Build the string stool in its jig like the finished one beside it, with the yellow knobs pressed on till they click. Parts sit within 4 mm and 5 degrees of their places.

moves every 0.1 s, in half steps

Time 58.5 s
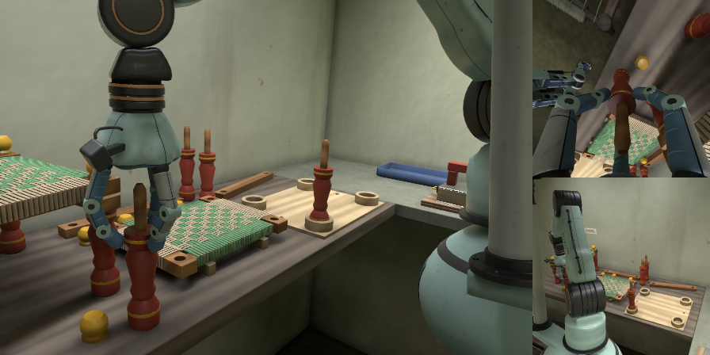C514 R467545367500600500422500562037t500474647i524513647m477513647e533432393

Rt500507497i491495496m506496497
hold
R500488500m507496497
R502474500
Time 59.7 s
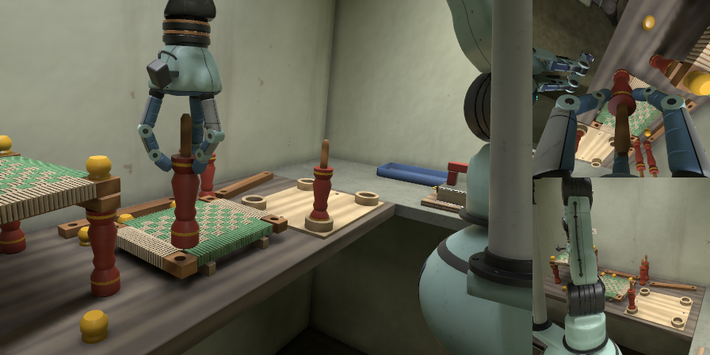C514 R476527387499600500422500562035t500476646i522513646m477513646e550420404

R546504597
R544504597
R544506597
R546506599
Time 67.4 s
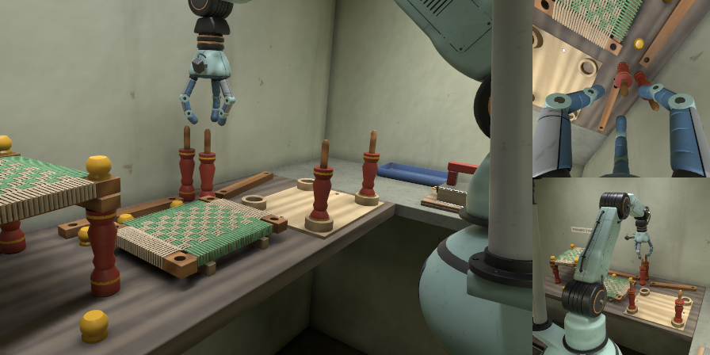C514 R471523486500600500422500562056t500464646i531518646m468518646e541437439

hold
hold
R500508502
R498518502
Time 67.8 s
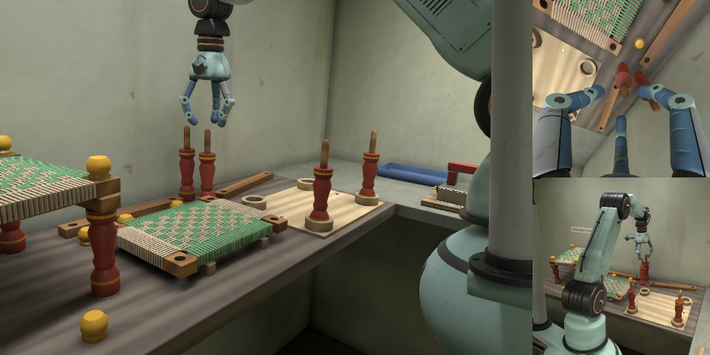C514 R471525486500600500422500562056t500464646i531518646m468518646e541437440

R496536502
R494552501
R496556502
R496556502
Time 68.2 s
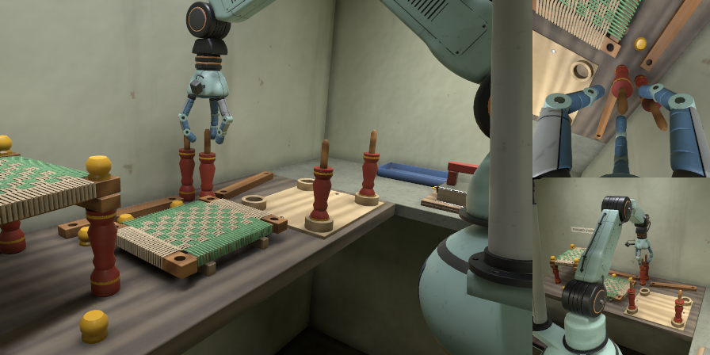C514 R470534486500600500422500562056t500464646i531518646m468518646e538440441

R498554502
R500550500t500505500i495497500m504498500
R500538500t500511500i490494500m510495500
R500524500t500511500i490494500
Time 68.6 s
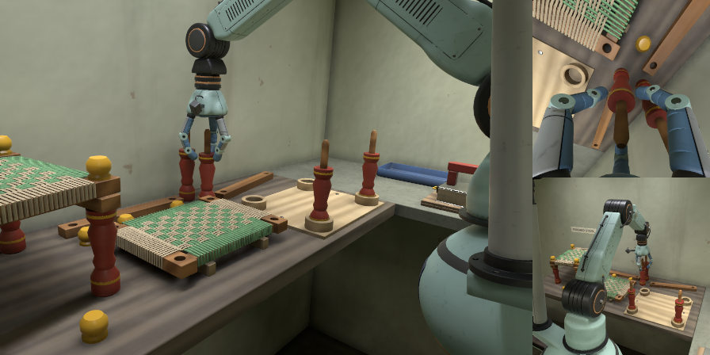C514 R470545486500600500422500562043t500471646i525515647m474515646e536444443

R500512500t500503500i498498500
Rt500503499i496497498m503498499
Rt500506497i492496496m507496497
Rt500506498i492496497m505497498
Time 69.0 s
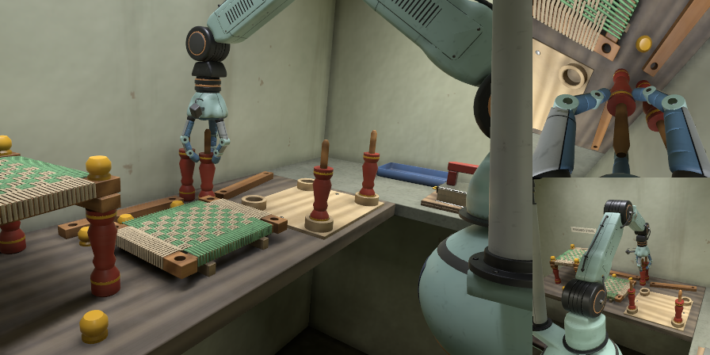C514 R470546486500600500422500562036t500474646i522513646m477513646e535445443

R500498500
R502488500t500504499m505497498
R504476500
R511462507i494497498
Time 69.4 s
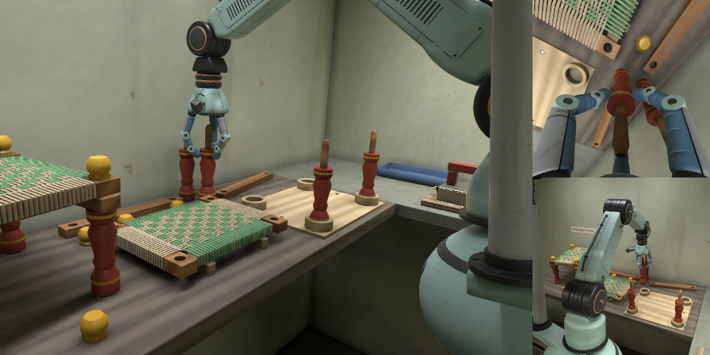C514 R470543486500600501422500562036t500474646i522513646m477513646e536443443

R525456515
R547462529t500506498i493496498m507497498
R570476541i492495497m508496497
R585486551t500507497i491494496m509495496
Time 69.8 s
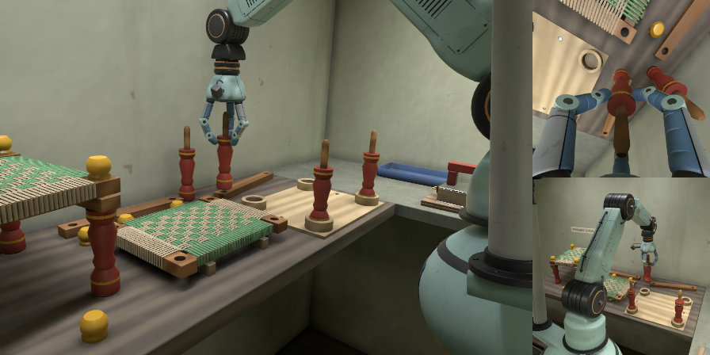C514 R479536492500600501422499562036t500475646i522513646m477513646e543438443

R591494556
R593498558
R593498558t500507498m508495497
R595496558
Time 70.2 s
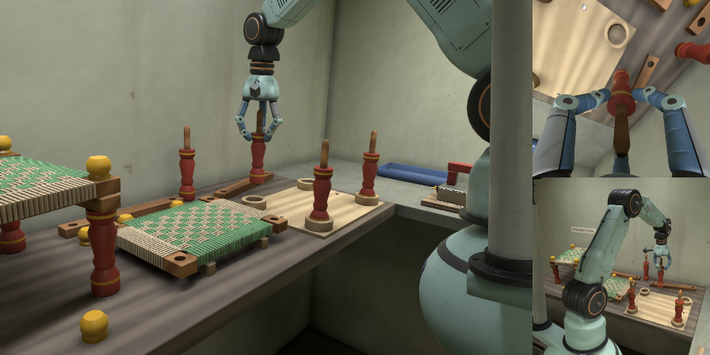C514 R502535506499600500422499562035t500475646i522512646m477513645e552433447

R595498556
R595498556
R593496556500500498500
R589496555
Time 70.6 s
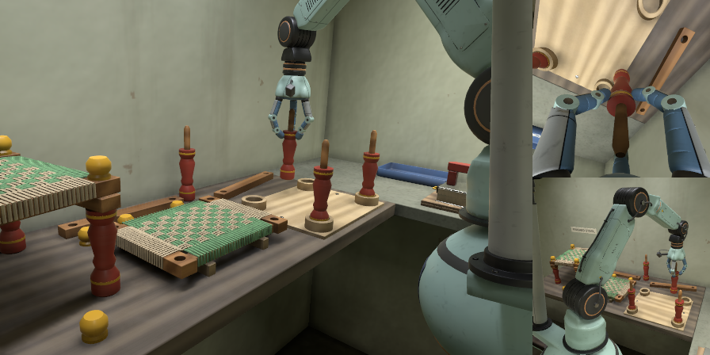C514 R522535519500600500422500562035t500475646i522512646m477513646e561432451

R579498548
R562498539
R544498527
R528498517
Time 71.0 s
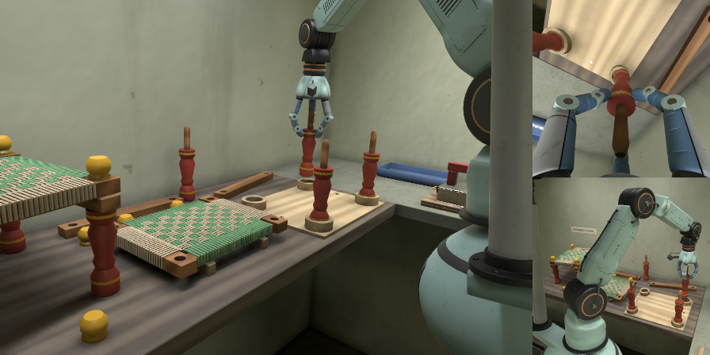C514 R534534527500600500422500562035t500475646i522512646m477513646e566432455

R515500508
R508500505
R504500502
R502500500
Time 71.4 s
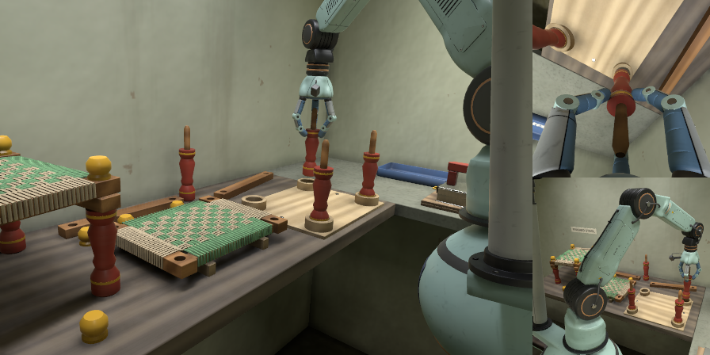C514 R536534528500600500422500562035t500475646i522512646m477513646e566432456

hold
hold
R498510502
R498522504
R498530504
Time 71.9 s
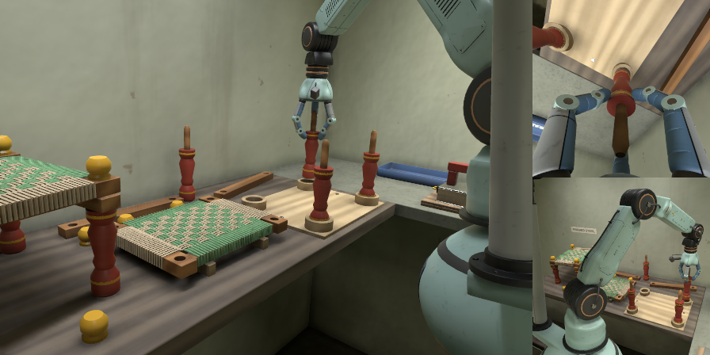C514 R536537528500600500422500562035t500475646i522512646m477513646e566433457

R498532502
R500530500
R500526500t500506498i493497498m506497498
R500516500t500502499i498499499m502499499
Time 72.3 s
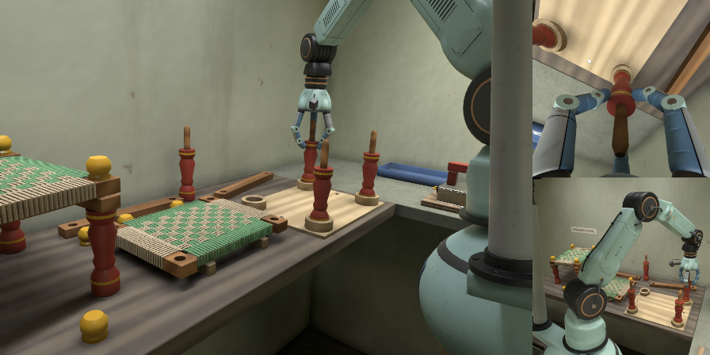C514 R536543528500600500422500562035t500475646i522512646m477513646e565436459

R500508500t500499500i501500500m499500500
Rt500497500i503501500m497501500
Rt500495500i504502500m496502500
Rt500491500i508505500m492505500
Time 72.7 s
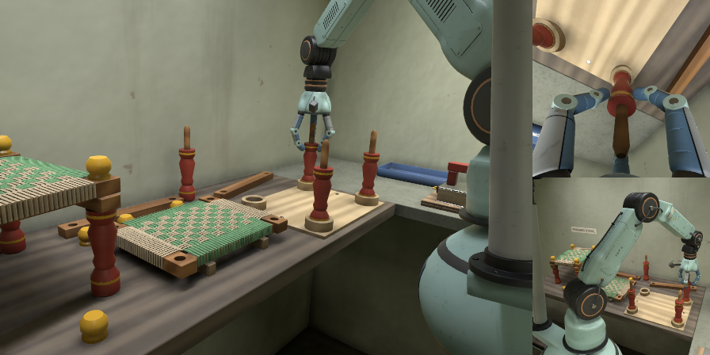C514 R536544528500600500422500562041t500472646i525514646m475514646e565436459

Ri506504500m495504500
Rm496502501
R500498500i502501501m499501501
R500490500
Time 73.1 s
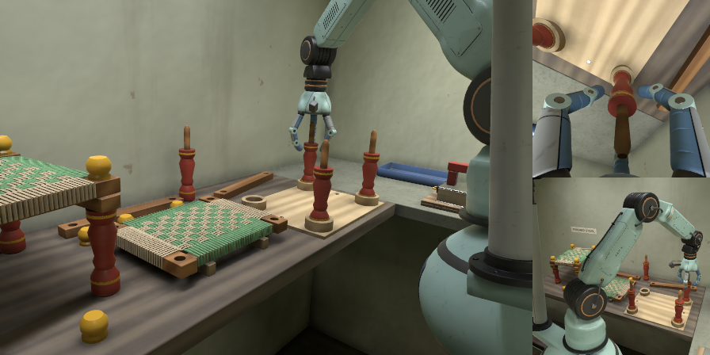C514 R536544528500600500422500562055t500464646i531518646m469518647e565436459

R498480500
R490464497
R479454492
R456456481
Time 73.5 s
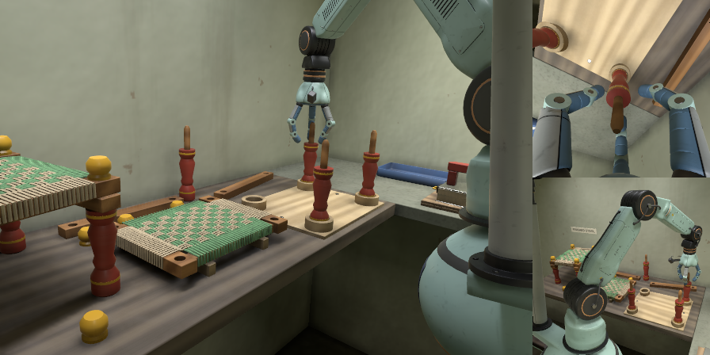C514 R533537527500600501422500562056t500464646i531518647m469518647e565434456

R434464473500500502500
R419472468
R409478465502500502500
R403482462502500502500
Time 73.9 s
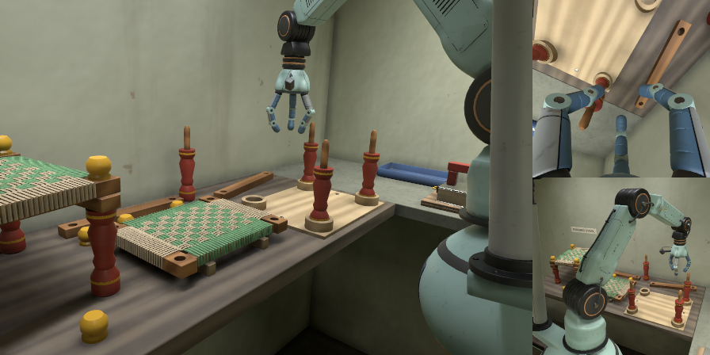C514 R517530520499600501422498562056t500464646i531518647m469518647e560433452

R405484462
R405482464502500502500
R407482464502500504500
R407482462
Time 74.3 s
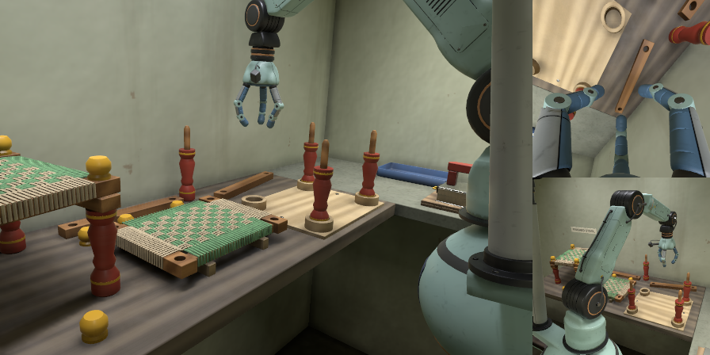C514 R496526512498600503422497562056t500464646i531518647m469518647e552435449

R405482462
R405482464502500502500
R407482464502500504500
R407482462502500504500
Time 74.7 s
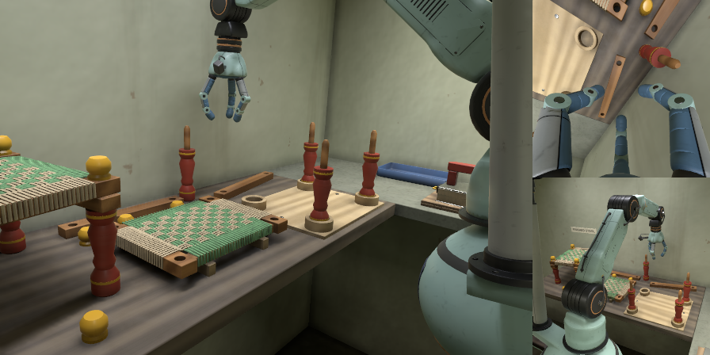C514 R476522504496600503422495562056t500464646i531518647m469518647e543440447

R411484463
R423490470502500502500
R438498478
R463508486
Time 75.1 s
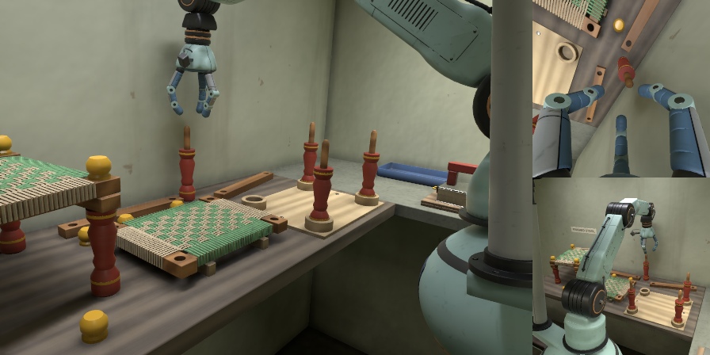C514 R460520497495600504422494562056t500464646i531518647m469518647e533448445

R483514494
R492514497
R496512498
R500510500
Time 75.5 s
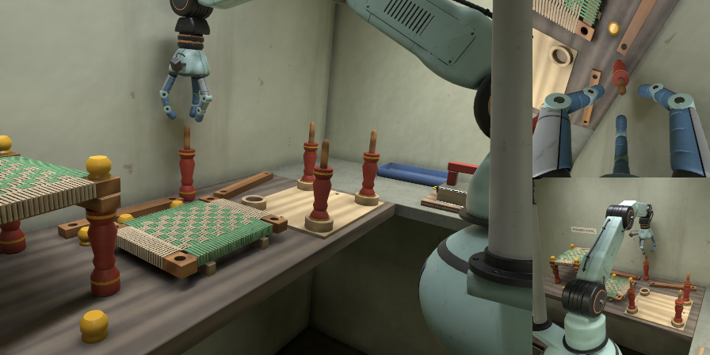C514 R456523496495600504422494562056t500464646i531518647m469518647e531450445

hold
R500502500
hold
hold
hold
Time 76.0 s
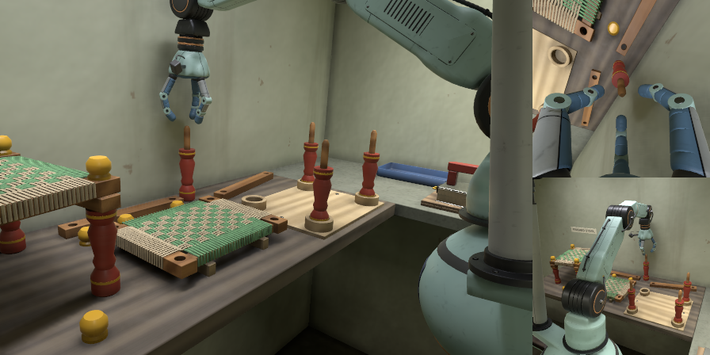C514 R456524496495600504422493562056t500464646i531518647m469518647e531450445

R500508500
R500518500
R498536502
R498550502
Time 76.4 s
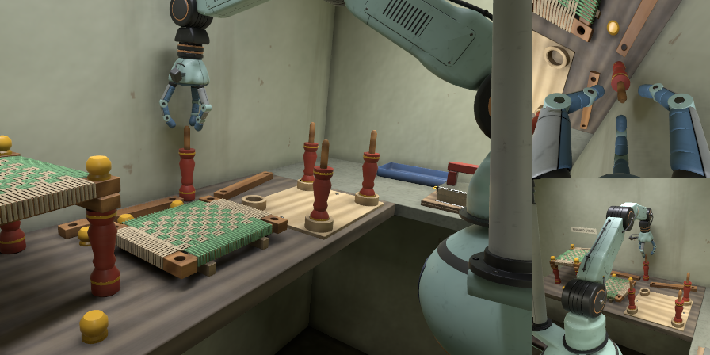C514 R456530496495600504422494562056t500464646i531518647m469518647e531451446

R498556500
R498554500
R498554500
R498550500t500505501i494497500m505497500
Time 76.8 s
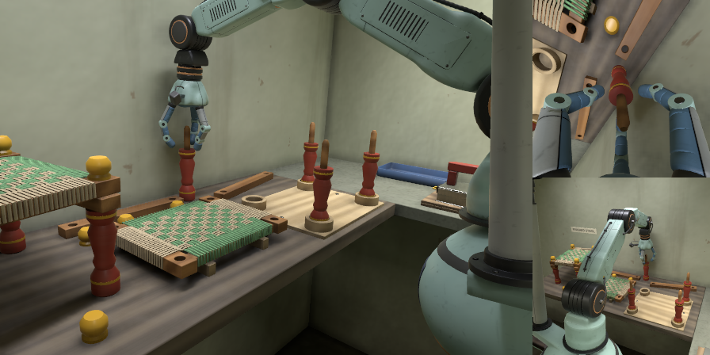C514 R456541496495600504422494562056t500464646i531518647m469518647e529455447

R500538500t500511501i489494500m511494500
R500524500t500511501i489494500m511494500
R500512500t500503499i496498499m504498499
R500504500t500506498i492496497m507495497
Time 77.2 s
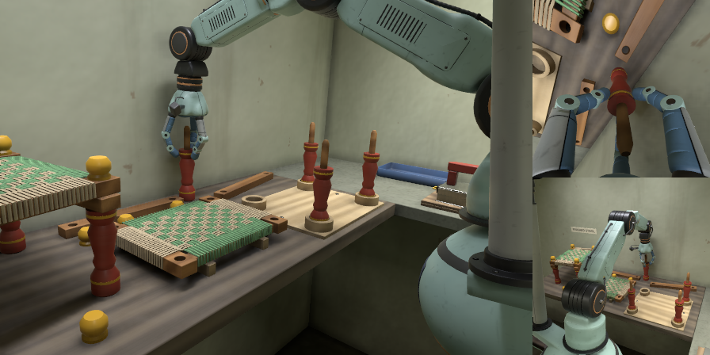C514 R456546496495600504422493562038t500473647i523513647m477514647e528457447

Rt500509496i489493495m511493495
Ri488493495m512493495
R500498500
R500490500
R502480500
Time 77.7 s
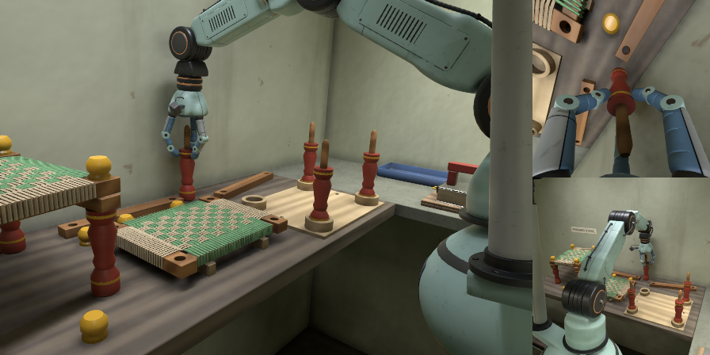C514 R456545496495600504422493562035t500474646i522512646m478513646e528457447

R510466497
R521458492
R540460484
R561470476
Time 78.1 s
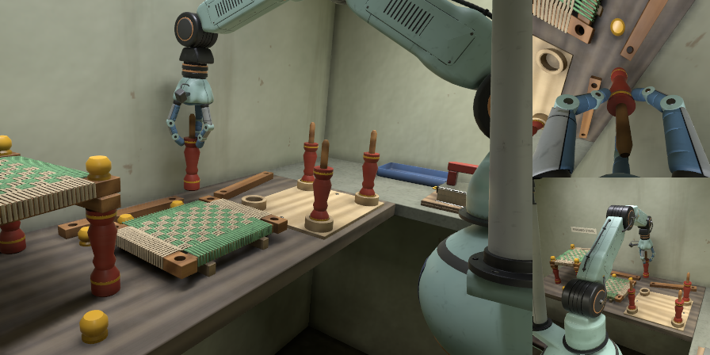C514 R459538495495600504422493562035t500474646i522512646m478513646e533449445

R579482470
R590492467
R594496465
R590496467
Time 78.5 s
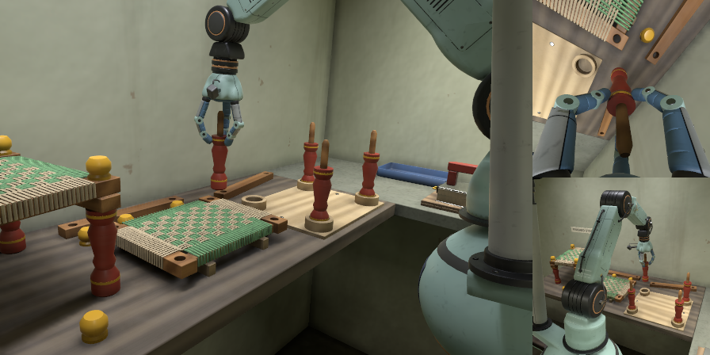C514 R479535487494600505422493562035t500474646i522512646m478513646e546433439

R584496468
R571496473
R552498481
R535500488
